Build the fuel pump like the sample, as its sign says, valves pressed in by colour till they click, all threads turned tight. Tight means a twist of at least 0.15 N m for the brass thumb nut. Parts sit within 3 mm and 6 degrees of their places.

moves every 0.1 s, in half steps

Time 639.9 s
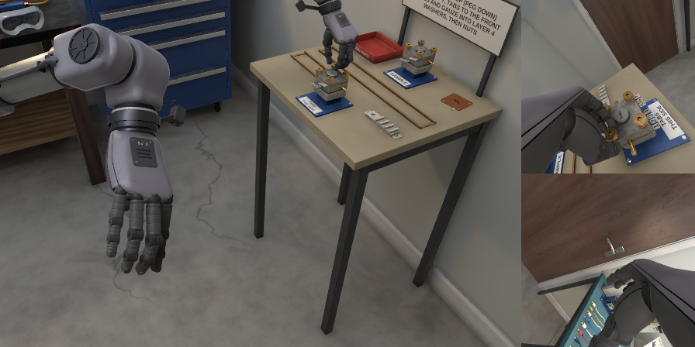C542 R456631356464587466556490418096t515488623i526605624m505606625r484606622l460602603e378603401 L553678563499600501437499578021t515471624i522436626m505436625r489460564l473462558e486570594

L502500498500454498500
L500500496500456498500r500500501
L500500496500454498500
L500500498500454498500m500500501
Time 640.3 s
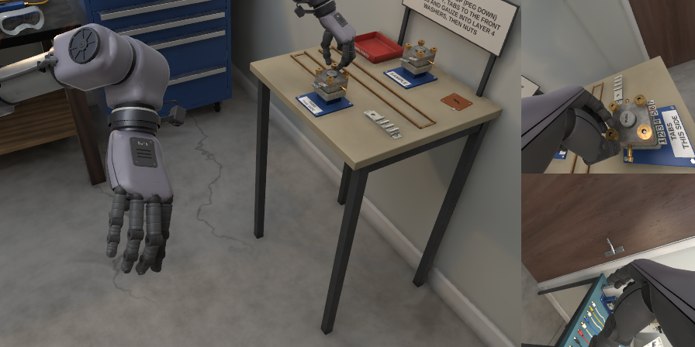C542 R456631356464587466556490418096t515488623i526605624m505606625r484606622l460602603e378603402 L554677562499600500418499557020t515470624i522436626m505436625r489460566l473463559e475576593

L500502498500452498500
L500502500500450498500
L500502498500450498500
L502500498500434498500
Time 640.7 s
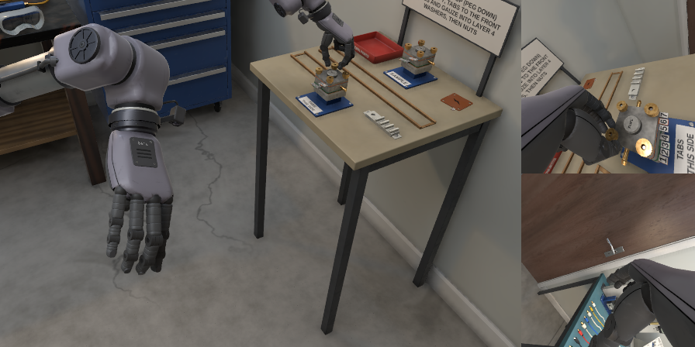C542 R456631356464587466556490418096t515488623i526605624m505606625r484606622l460602603e378603402 L553678562499600500402499520020t515470624i522436626m505436626r489460566l473463559e467582588

L502500498502416498500
L504500500502402498500
L504500500500394498500
L502500500500388500500
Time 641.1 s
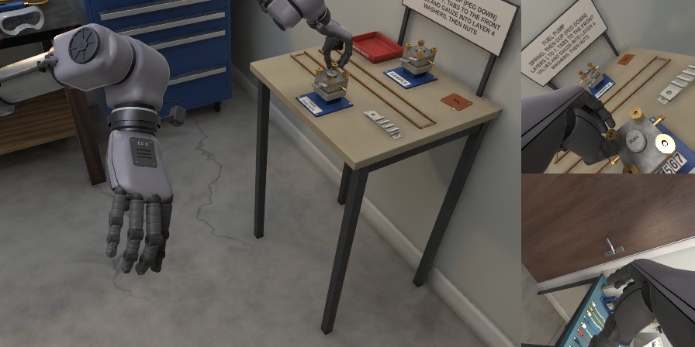C542 R456631356464587465556490418096t515488623i526605624m505606625r484606622l460602603e378603402 L554678562500600500411500455020t515471624i522436626m505436626r489460566l473463559e464592578

L502500498500384500500
L502500498500386502500
L502500500500384502500
L502500500502386502500
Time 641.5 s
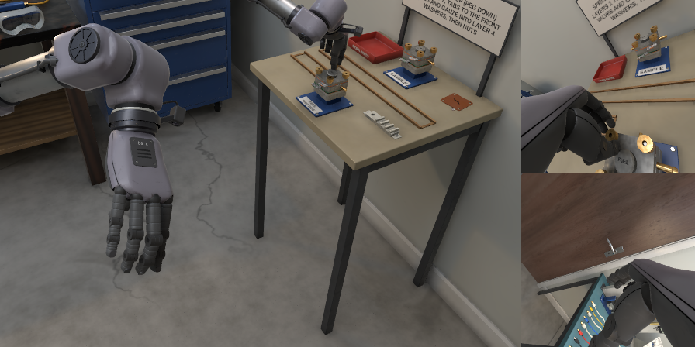C542 R456631356464587465556490418096t515488623i526605624m505606625r484606622l460602603e378603402 L554678562501600499474499403020t515471624i522436626m505436626r489460566l473463559e472604562

L500502500500388502500
L500502500500384502500
L500500502500386504500
L500500502500410504500
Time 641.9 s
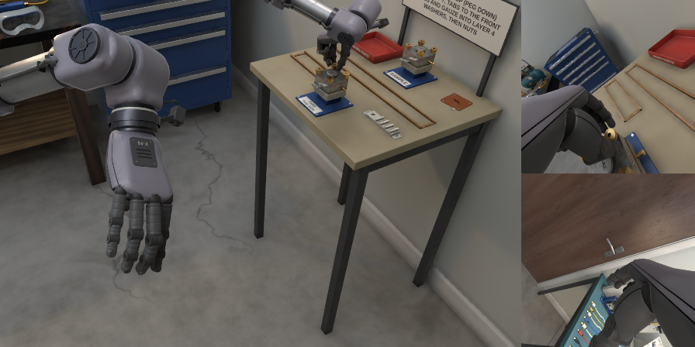C542 R456631356464587465556490418096t515488623i526605624m505606625r484606622l460602603e378603402 L554678563501600500554500416020t515470624i522436626m505436626r489460566l473463559e490605552

L500500500500456502500
L498500500498486502500
hold
hold
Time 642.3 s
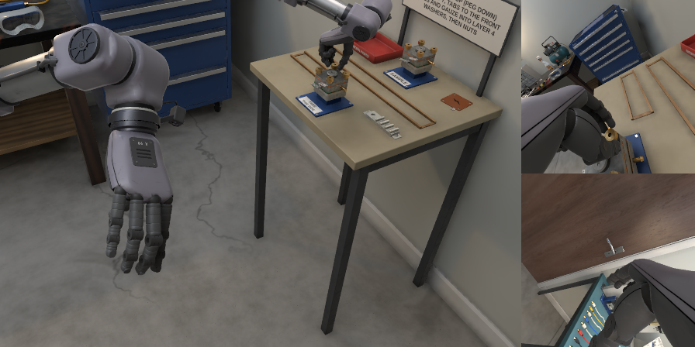C542 R456631356464587466556490418096t515488623i526605624m505606625r484606622l460602603e378603402 L554678563500600500570500428020t515470624i522436626m505436626r489460566l473463559e495604552

hold
L498500498500508500500t500496500i500505500m500504500
L498500496500522500500t500495500i499506500m500506500
L498502498500558500500t500495500i499506500
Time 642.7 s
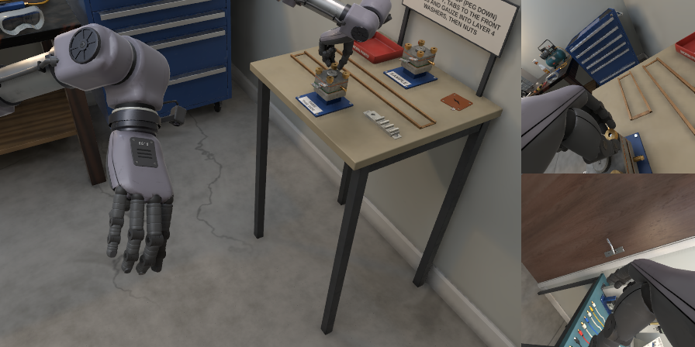C542 R456631356464587466556490418096t515488623i526605624m505606625r484606622l460602603e378603402 L554678563500600500567500425016t515469625i522438626m505438626r489460566l473463559e493604552

L498502498500594500500t500499499i500503499m500501499
L498502498500610500500t501488496i499507497m500506497r500500499l500500499
L498502498500614500500t502477491i499512495m500511494r500500497l500500498
L498500498500614498500t503469487i499517494m500515493l500500497
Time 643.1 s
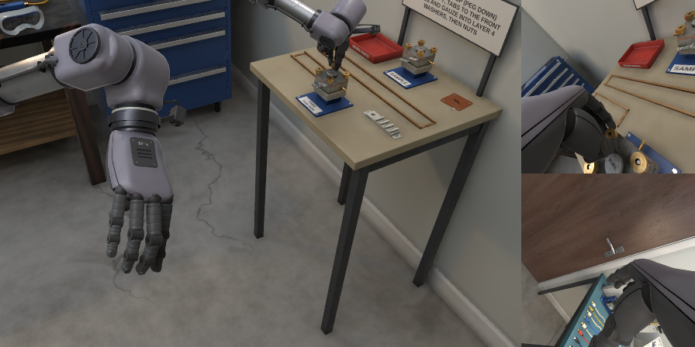C542 R456631356464587466556490418096t515488623i526605624m505606625r484606622l460602603e378603402 L554678562500600500496500400012t516467624i522440625m505440625r489460565l473463559e477606557

L498500498500616498500t502470487i499516494m500514493r500500497
L498500500500616500500r500500497l500500498
L498500500500614500500l500500498
L498500500498618500500r500500497l500500498
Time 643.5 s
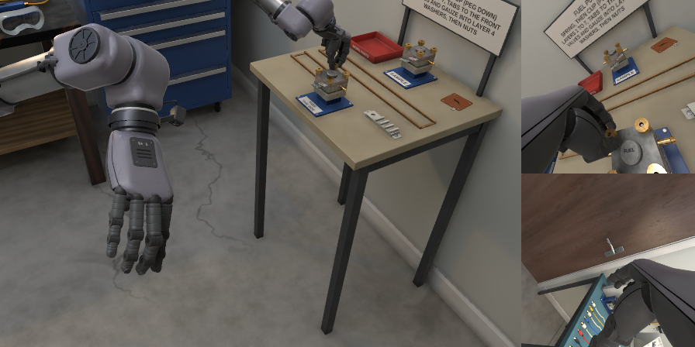C542 R456631356464587466556490418096t515488623i526605624m505606625r484606622l460602603e378603401 L554678562500600501423500436010t515466624i522441625m505440625r489460561l473463556e464597572

L498500500498614500500
L498500500498602500500r500499497l500499498
L498500500498586498500
L498500500498576500500
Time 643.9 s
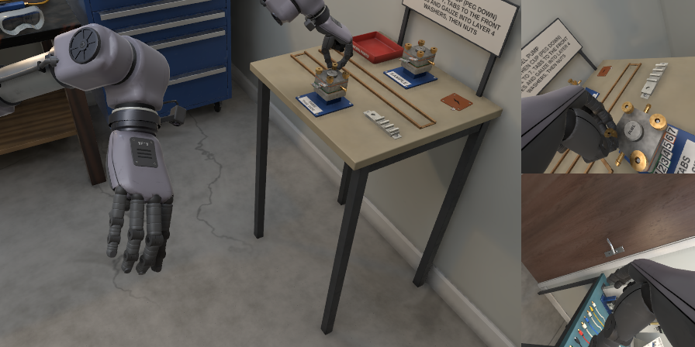C542 R456631356464587466556490418096t515488623i526605624m505606625r484606622l460602603e378603401 L554678562500600501400500504010t514465624i522441625m505440625r488459558l473462553e465585586

L500500502498564500500r500499498l500499498
L500500502498554500500
L500500502500546500500
L500500502500546500500t505472488m500515493r500499499l500499499
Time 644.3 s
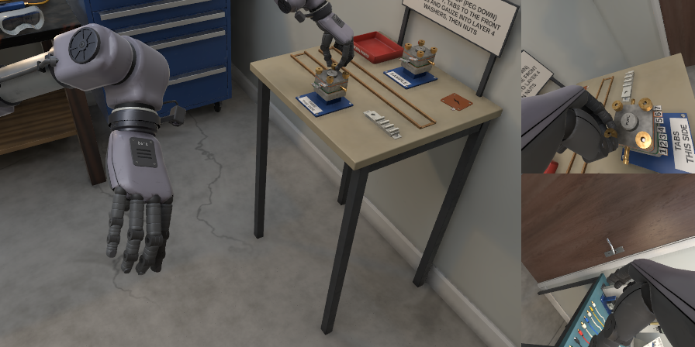C542 R456631356464587466556490418096t515488623i526605624m505606625r484606622l460602603e378603402 L553678562500600500410500543010t514465624i522441625m505440625r488458556l473461552e471579591

L500500502500546502500
L500500502502546502500
L500500500502546502500
L500500500500546502500
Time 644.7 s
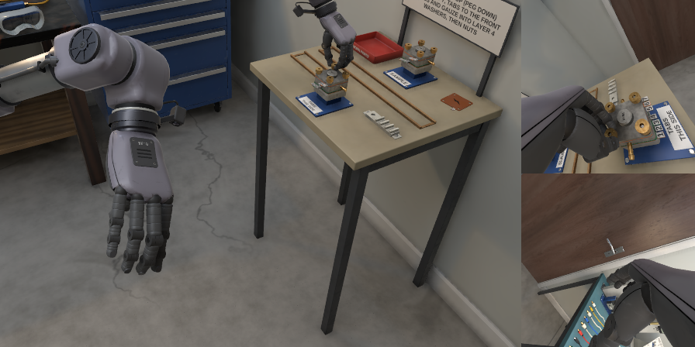C542 R456631356464587466556490418096t515488623i526605624m505606625r484606622l460602603e378603402 L553678562500600500429500570010t516466624i522441625m505440625r488457555l472460551e482572594

L500500500500548502500
L500500500500552502500
L500500500500574502500
L500500500500600502500
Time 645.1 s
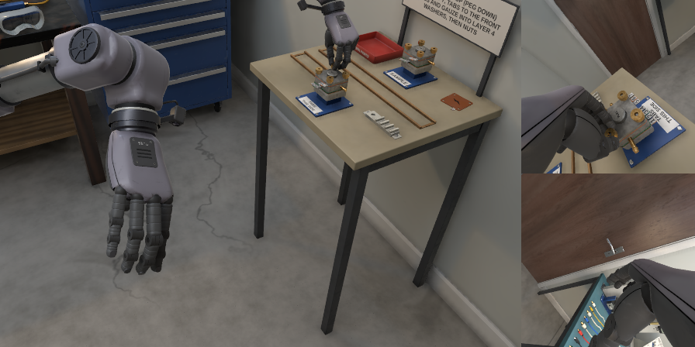C542 R456631356464587466556490418096t515488623i526605624m505606625r484606622l460602603e378603402 L553678562500600501455500589010t516466624i522441625m505441625r488457555l472460551e490572592

L500500500498614502500
L500500500500616502500
L500500500500616502500
L500500498502618502500
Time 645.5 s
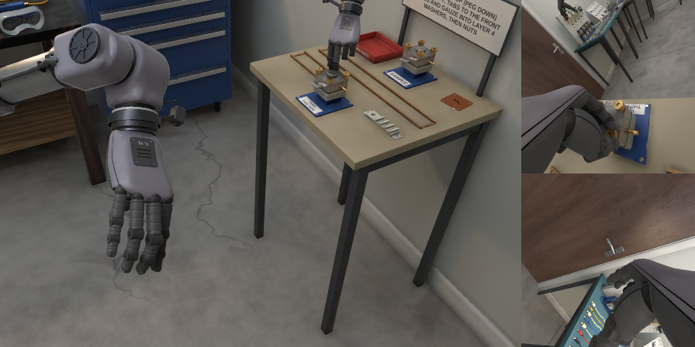C542 R456631356464587465556490418096t515488623i526605624m505606625r484606622l460602603e378604402 L554678563501600499543500590010t516466624i522441625m505441625r488457555l472460551e501585577

L500500498502616502500
L500500498502616502500t502471487m500513494
L500500498504618504500
L500500498504608502500
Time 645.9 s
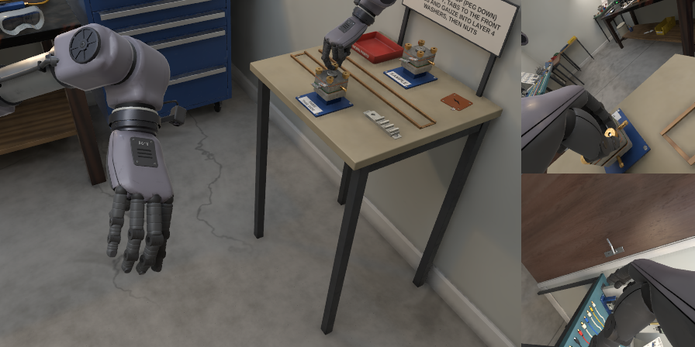C542 R456631356464587465556490418096t515488623i526605624m505606625r484606622l460602603e378604402 L554678563501600499596499528010t517466624i522441625m505441625r488457555l472460551e508594560

L500500498504568502500
hold
L498500498502506502500
Lt499472487i499516493
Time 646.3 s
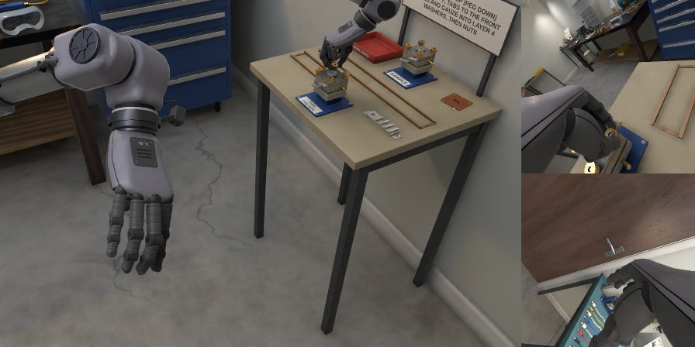C542 R456631356464587466556490418096t515488623i526605624m505606625r484606622l460602603e378603402 L554678563500600500600500498010t518466624i522441625m505441625r488457555l472460551e507597556

hold
Lt499478491i499512495m500509496
Lt499492498i500504499m500503499
Lt500501500i500500501m500499500
Li500499500
Lm500499500
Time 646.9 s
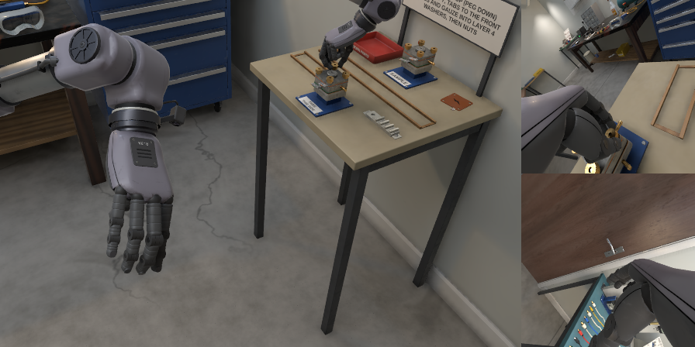C542 R456631356464587466556490418096t515488623i526605624m505606625r484606622l460602603e378603402 L554678563500600500600500498014t518468624i522439626m505440625r488457555l472460551e507597556

Lt499500500i500499500m500499500
Lt500502500i500497500m500497500
Lt499503500i500496500m500496500
Lt499503500
Lt500502499
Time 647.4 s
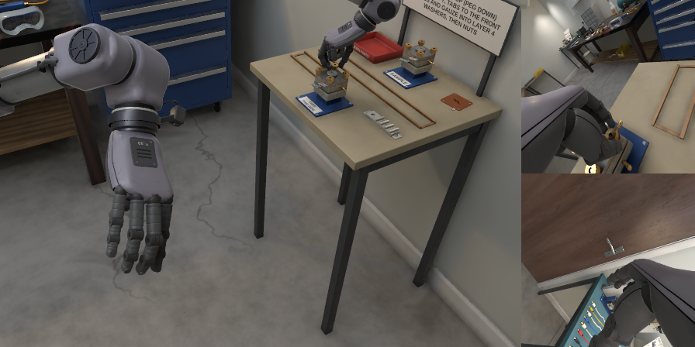C542 R456631356464587466556490418096t515488623i526605624m505606625r484606622l460602603e378603402 L554678562500600500600500498021t518471624i522435626m505436625r488457555l472460551e507597556

Lt500500499r500501502l500501501
Lt499499500r500501505l500501504
L502498500t498499501r500501506l501502505
L500490500r500501505l500502505
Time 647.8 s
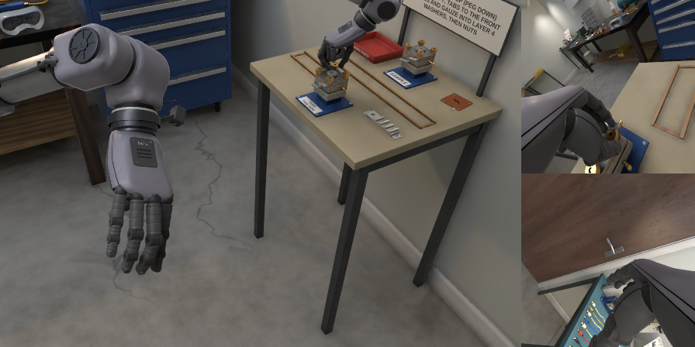C542 R456631356464587466556490418096t515488623i526605624m505606625r484606622l460602603e378603402 L554678562500600500600500498021t517471624i522435626m505436625r488459560l473462554e507597556

L500482500r500501505l500501505
L500478502t499500500r500501504
L502476502r500501503
L500484500m500499500r500500502
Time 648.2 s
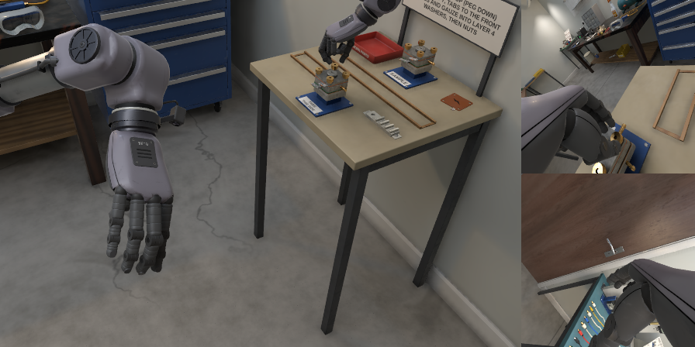C542 R456631356464587466556490418096t515488623i526605624m505606625r484606622l460602603e378603402 L554673563500600500600500497021t515471625i522435626m505436625r489460565l473463559e505596559

Lr500500501
hold
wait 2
Lt500504501i501494502m500504498
Lt500517502i502481503m500516486
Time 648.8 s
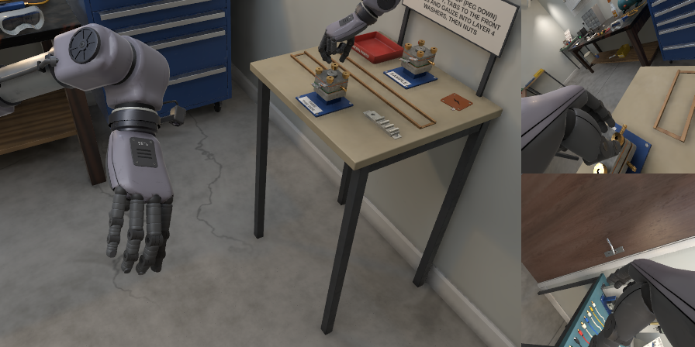C542 R456631356464587466556490418096t515488623i526605624m505606625r484606622l460602603e378603402 L554673562500600500600500498022t515471625i522435626m505435625r489460566l473462559e505596560

Lt500531501i503469501m500523466
Lt500535498i503468497m500518459
Lt500526496i502479496m500506468
Lm500500484
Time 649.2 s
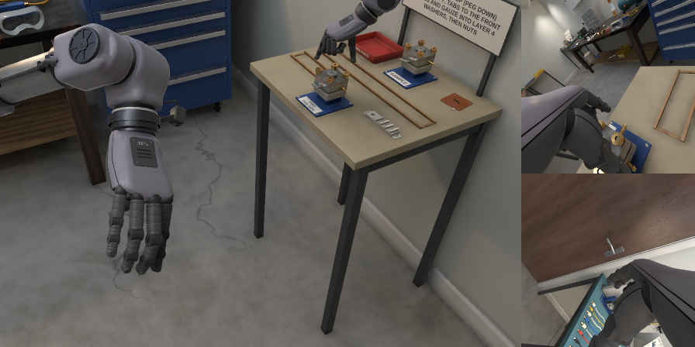C542 R456631356464587466556490418096t515488623i526605624m505606625r484606622l460602603e378603402 L554673562500600500600500498063t515507625i525399626m505458583r489460566l473462559e505596560

Lm500500494
Lm500499495
hold
hold
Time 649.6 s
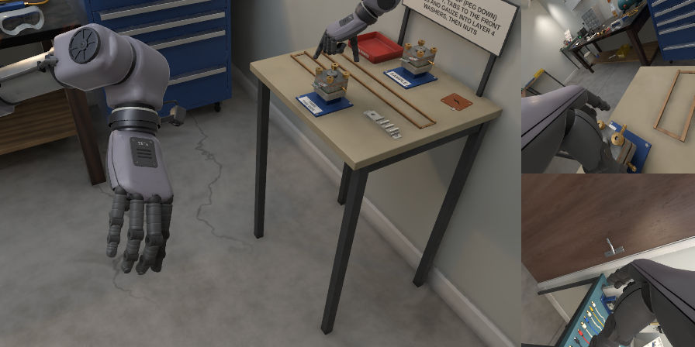C542 R456631356464587466556490418096t515488623i526605624m505606625r484606622l460602603e378603402 L554673562500600500600500498070t515512623i526397625m505457575r489460566l473462559e505596560

L500500500500490500500t500495501i500501500
L500500500500478500500t500491501i500504500
L500500502500460500500t500488501i499506500
L500500502500444500500t500488500i500506499
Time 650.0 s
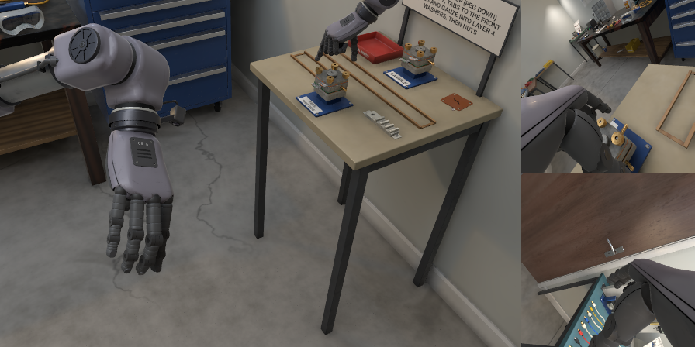C542 R456631356464587466556490418096t515488623i526605624m505606625r484606622l460602603e378603402 L554673562500600500599500514059t515504624i525403627m505456574r489460566l473462559e506594562

L500500502500432500500t500489500i500505498
L500500500500428500500t500489500i500506499
L500500502500424500500t500489500i499508500
L500498502498426500500t500488500i499510500
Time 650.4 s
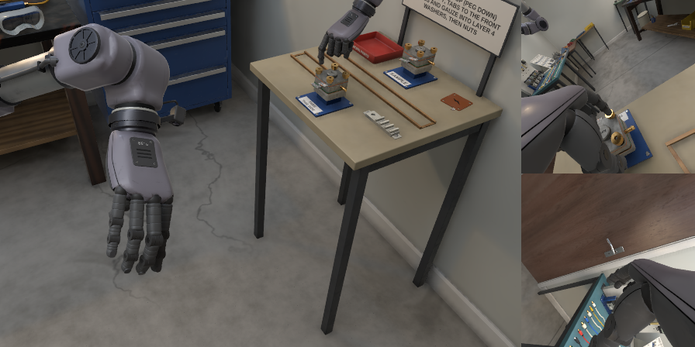C542 R456631356464587466556490418096t515488623i526605624m505606625r484606622l460602603e378603401 L554673563500600501579500561041t515490624i524411626m505456574r489460566l473462559e506588571

L500498502498424498500t500489500i499511500
L498500500500424498500t500491500i499511500
L498500500500424500500t500493500i499511500
L500500500498426500500t500494500i499511500
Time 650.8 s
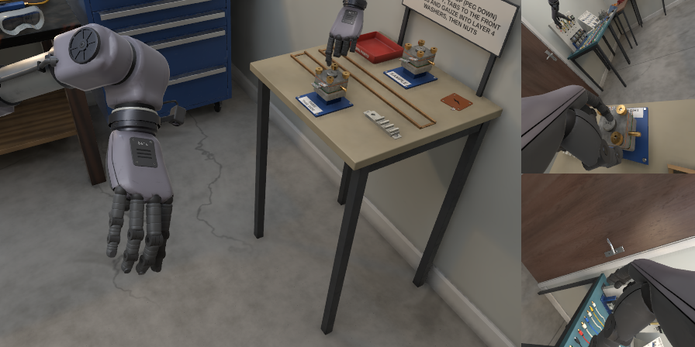C542 R456631356464587466556490418096t515488623i526605624m505606625r484606622l460602603e378603401 L554673563499600501536499593023t515478624i523425626m505456574r489460566l473462559e500580583

L500500502498424498500t500497499i499507499m500500499
L498500502500424498500t500503500i500501500m500501500
L498500500500426498500t500501500i500501500m500500501
L500502500498424498500t500497500i500504500m500500501
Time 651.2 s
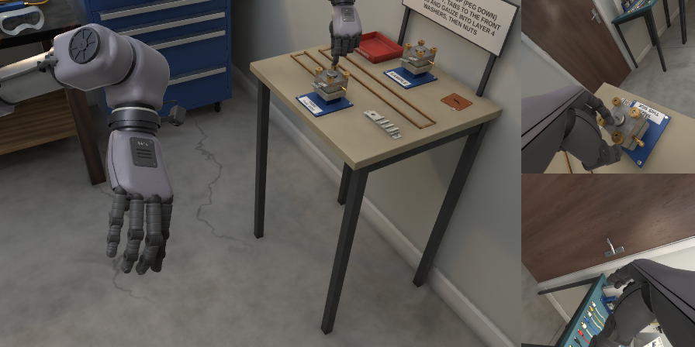C542 R456631356464587466556490418096t515488623i526605624m505606625r484606622l460602603e378603401 L554673563499600501482499598019t515478624i522431625m505457574r489460566l473462559e495569592

L498502502500426498500t501484496i499516495m500500498r500500498l500500498
L498502502502430500500t500499500i500501500m500500499r500500501l500500501
L498500498500442498500t499502501i500496501r500500501l500500501
L498500496498454498500t499507502m500500501r500500501
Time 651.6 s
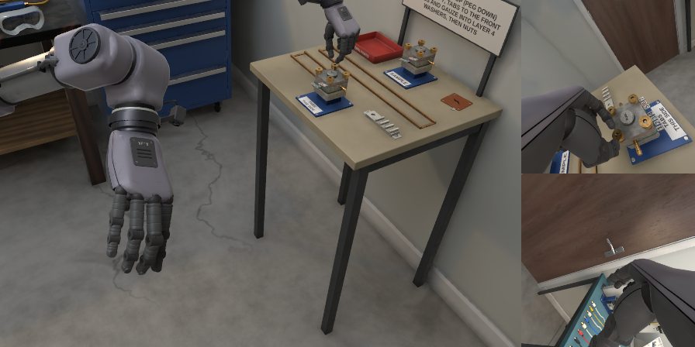C542 R456631356464587466556490418096t515488623i526605624m505606625r484606622l460602603e378603402 L554673563499600501437499578011t515472623i522436625m505457573r489460566l473463559e489564597

L500500498500462498500
L500500498500462498500
L498500498500460498500
L500502500500458498500
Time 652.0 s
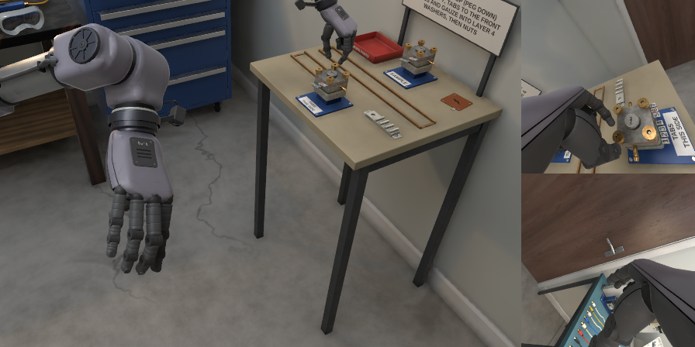C542 R456631356464587466556490418096t515488623i526605624m505606625r484606622l460602603e378603402 L554673563499600500418499557015t515475624i522433625m505457574r489460566l473462560e478570596

L500502500500456498500
L498502498500452500500
L500502500500444500500
L502500500500436498500
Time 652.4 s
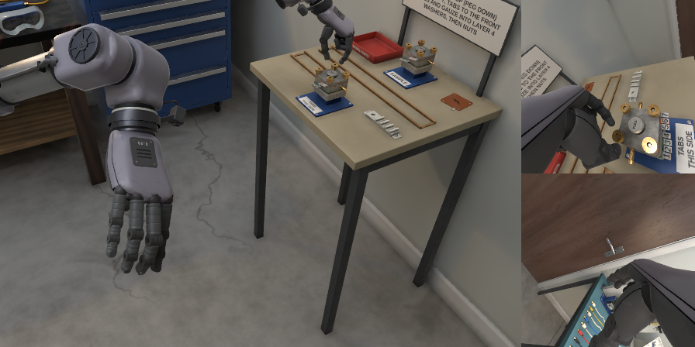C542 R456631356464587466556490418096t515488623i526605624m505606625r484606622l460602603e378603402 L553673563499600500405499531015t515475624i522433625m505457574r489460566l473462560e470576593

L502500500500432498500
L502500500500436498500
L502500500500452498500
L500500498502470500500
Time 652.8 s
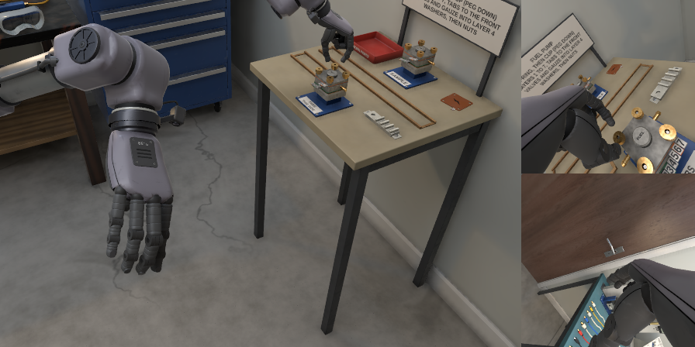C542 R456631356464587465556490418096t515488623i526605624m505606625r484606622l460602603e378603402 L554673563500600499402500482015t515475624i522433625m505457574r489460566l473462560e465583587

L500500500
L500500500500496500500
hold
hold
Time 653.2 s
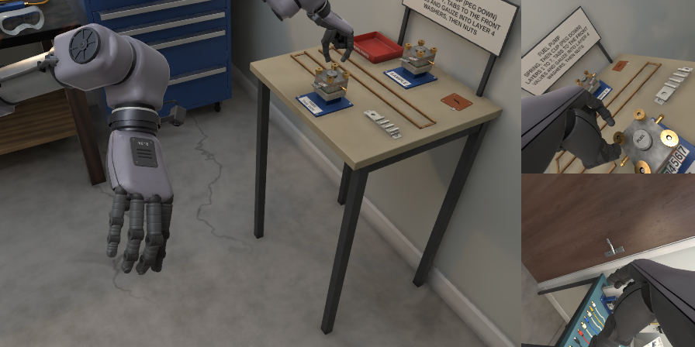C542 R456631356464587466556490418096t515488623i526605624m505606625r484606622l460602603e378603402 L554673563500600500403500476015t515475624i522433625m505457574r489460566l473462560e465584586

L498512500
L498522500
L498524498
L500518500
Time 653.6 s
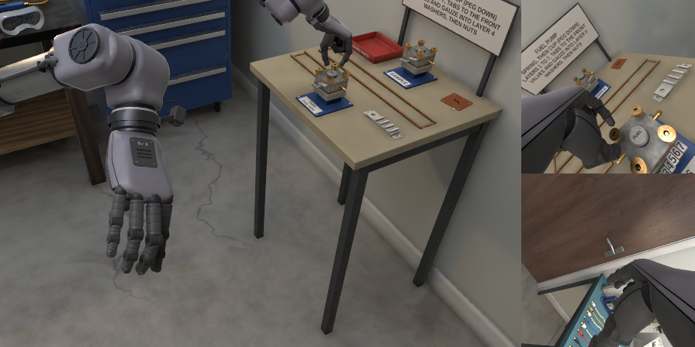C542 R456631356464587465556490418096t515488623i526605624m505606625r484606622l460602603e378603402 L553677563500600500403500476015t515475624i522433625m505457574r489460566l473462560e464587584

L500512500
hold
hold
hold
Lt501497500i500503500
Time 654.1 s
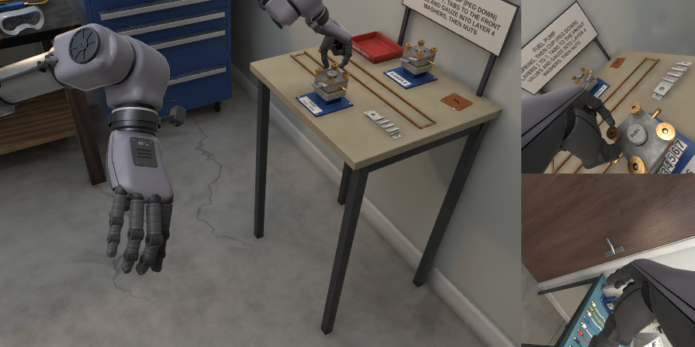C542 R456631356464587466556490418096t515488623i526605624m505606625r484606622l460602603e378603402 L553678563500600500403500476015t515475624i522433625m505457574r489460566l473462560e464588582

Lt500495500i499504500
hold
Lt500496500i500505500
Lt500497500i499505500
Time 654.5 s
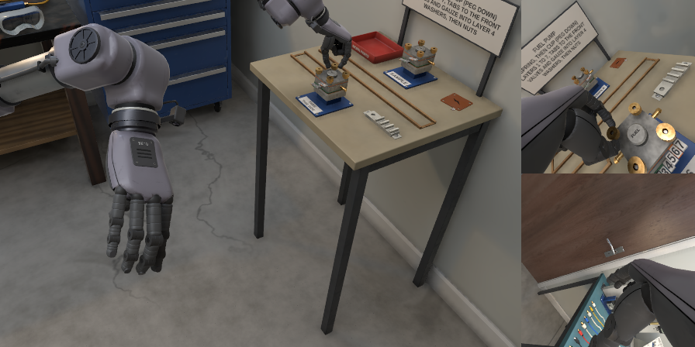C542 R456631356464587466556490418096t515488623i526605624m505606625r484606622l460602603e378603402 L554678563500600500403500476008t515469624i522437626m505457574r489460566l473462560e464588582

Lt500497500i500499500
Lt500501500i500502499
Lt502481493i498522491m500500499r500500499l500500499
Lt505463482i497539478m500500497r500500497l500500497
Lt506456474i496544470
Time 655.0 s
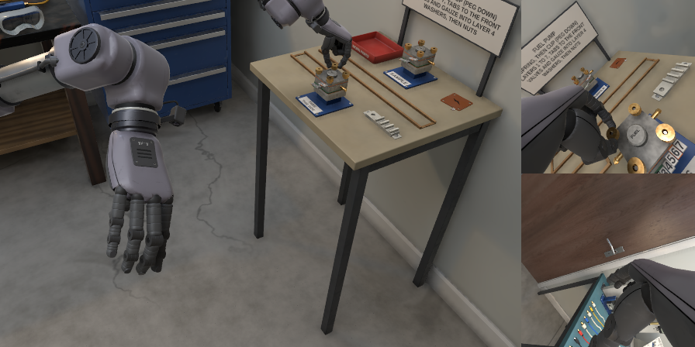C542 R456631356464587466556490418096t515488623i526605624m505606625r484606622l460602603e378603402 L554678563500600500403500476004t513467623i522440625m505457573r489460565l473462559e464589582

Lt509455472i496544468m500500497r500500497
Lt513455470i496546464m500500497r500500497l500500498
Lm500500497l500500498
Lt516458472i496547464m500500497r500500497l500500498
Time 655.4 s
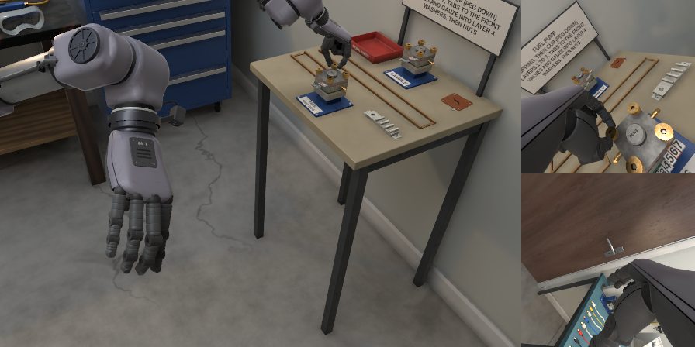C542 R456631356464587465556490418096t515488623i526605624m505606625r484606622l460602603e378603402 L553679563500600499403500476000t508461621i522439624m505457569r489460561l473462555e463589582

L500498504500512500500i496548463m500500497r500499497l500500498
L502498504502530500500
L502498504502544502500t516459473m500500497r500499497l500499498
L504498502500548502500
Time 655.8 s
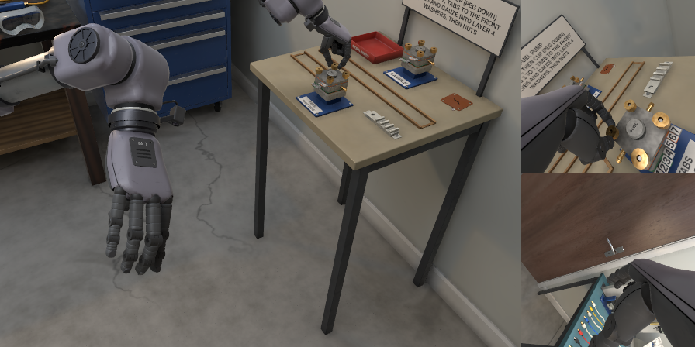C542 R456631356464587466556490418096t515488623i526605624m505606625r484606622l460602603e378603402 L553679563500600500400500498000t511462622i522438624m505456565r488459557l473462553e464586585

L504496502500538500500
L504498500500520500500t513458472m500499498r500499499l500499498
L504498498
hold
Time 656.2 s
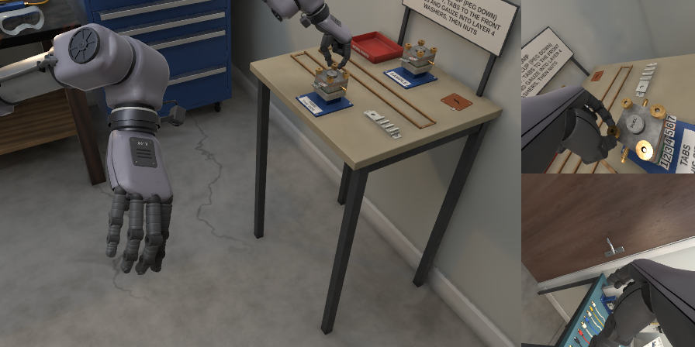C542 R456631356464587466556490418096t515488623i526605624m505606625r484606622l460602603e378603402 L553679564500600500401500511001t514463622i522438624m505456563r488458556l472461551e466584587

hold
L504498498498526500500
L504498496498548500500
L504498496500542498500
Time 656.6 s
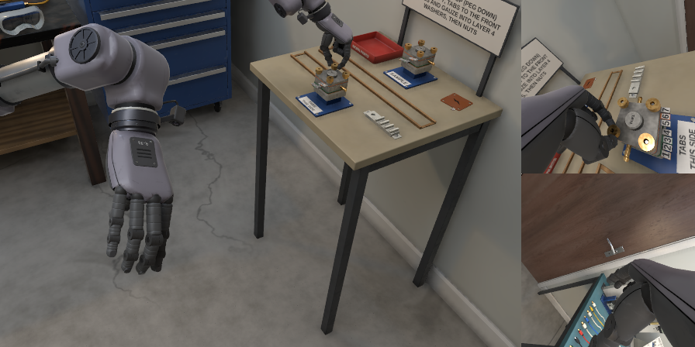C542 R456631357464587466556490418096t515488623i526605624m505606625r484606622l460602603e378603402 L554679564500600500405500530002t515463622i522437624m505455563r488458556l472461551e468582589

hold
hold
hold
L503498494498520500500
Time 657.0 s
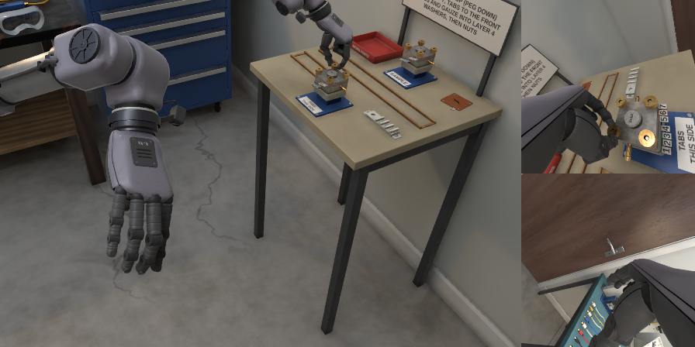C542 R456631357464587466556490418096t515488623i526605624m505606625r484606622l460602603e378603402 L554679564500600500406500535002t516463622i522437625m505455563r488458556l472461551e469581589

L503498494500540502500
L503498494500544500500
L501498492498528500500
hold
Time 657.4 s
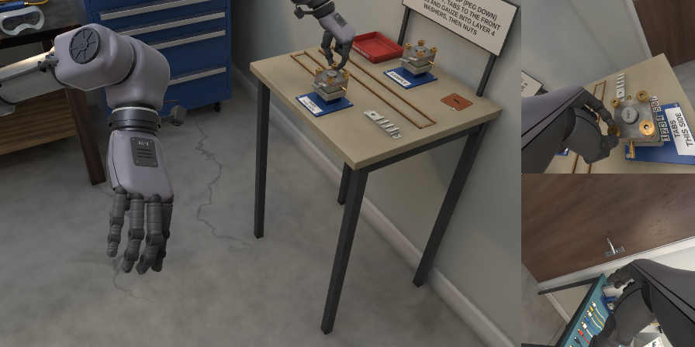C542 R456631357464587466556490418096t515488623i526605624m505606625r484606622l460602603e378603402 L554679564500600500417500556002t517463622i522437625m505455563r488458556l472461551e476576592

hold
L499498492500504500500
L501500492500520500500
L501500492500536502500t507458473i496551462r500499500l500499500
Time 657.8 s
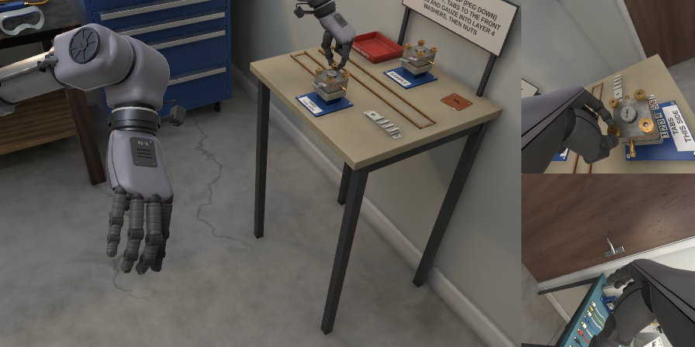C542 R456631357464587466556490418096t515488623i526605624m505606625r484606622l460602603e378603402 L554679564500600501422500563002t517463622i522437625m505455563r488458556l472461551e478575593

L501498492500542502500
L499498490498528500500
hold
L499498492498504502500
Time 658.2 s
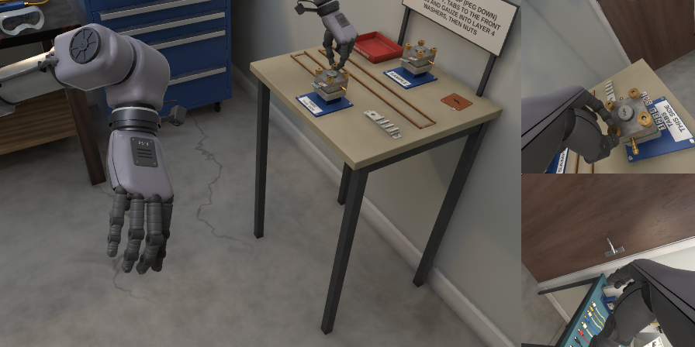C542 R456631357464587466556490418096t515488623i526605624m505606625r484606622l460602603e378603402 L554678564501600500432500574002t518463622i522437625m505455563r488457556l472460551e484571594

L499500492
hold
L497500492500506500500
L497500492500528502500t505458473
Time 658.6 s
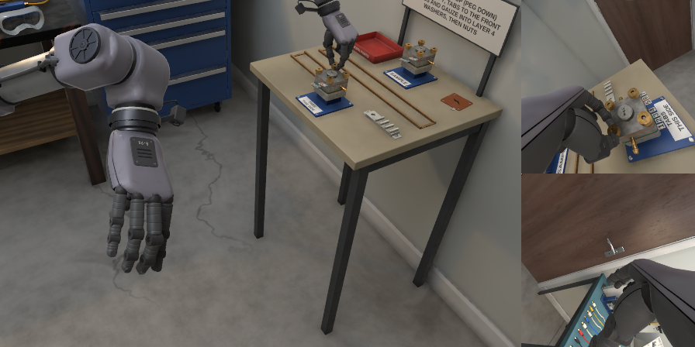C542 R456631357464587466556490418096t515488623i526605624m505606625r484606622l460602603e378603402 L554679564500600501435500576002t518463622i522437625m505455563r488457556l472460551e485571594

L499500492498548502500
L499498490498540500500
L497498490498518500500
hold
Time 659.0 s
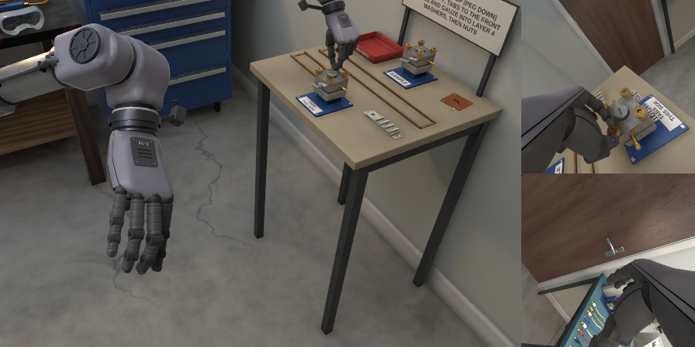C542 R456631357464587466556490418096t515488623i526605624m505606625r484606622l460602603e378603402 L555678564501600501452500588002t518463622i522436625m505455563r488457556l472460551e489572593

hold
Lt503464480i496544472
Lt501485494i499519493
Lt500500499i500499500
Lt500499499
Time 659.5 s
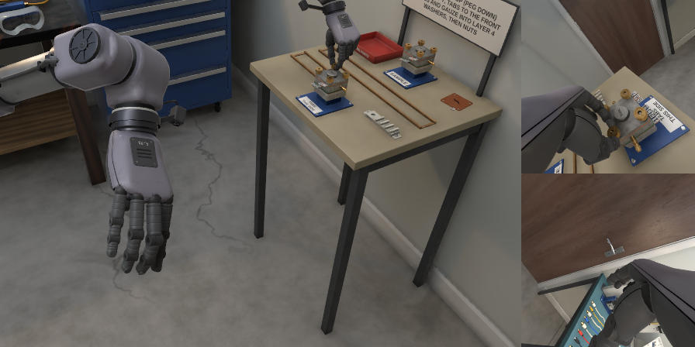C542 R456631356464587466556490418096t515488623i526605624m505606625r484606622l460602603e378603402 L555678563500600500453500588006t517467623i522437625m505455563r488457556l472460551e490572592

Lt500498499i500497500
Lt500498499
Lt501500499i500497500
Lt501501499
Lt502500499
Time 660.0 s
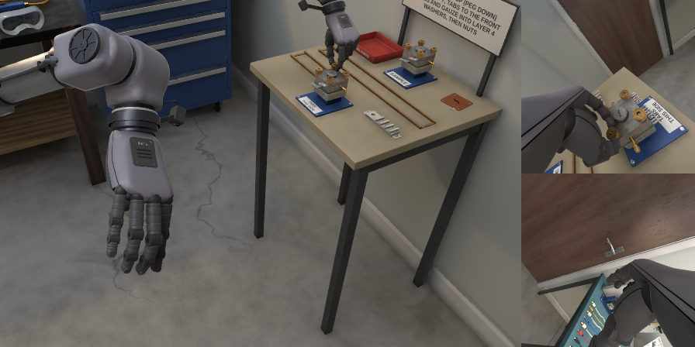C542 R456631356464587466556490418096t515488623i526605624m505606625r484606622l460602603e378603402 L554678563500600500453500588009t517469622i522433625m505455563r488457556l472460551e490572592

Li500501500
Li500502500
L500490500i500503500
L502478500
